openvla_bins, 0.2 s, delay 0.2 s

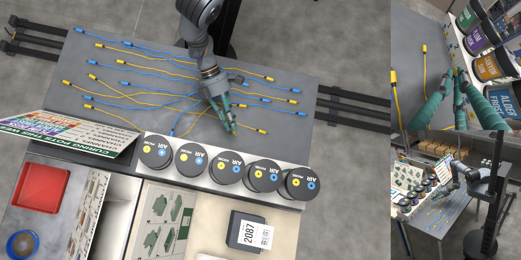R 130 -13 986, 38 85 36, 26 27 -93, 15. Base. Camera 1058, 3 -20 -98

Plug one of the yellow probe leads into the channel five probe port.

93 120 130 126 134 153 0 128 128 128
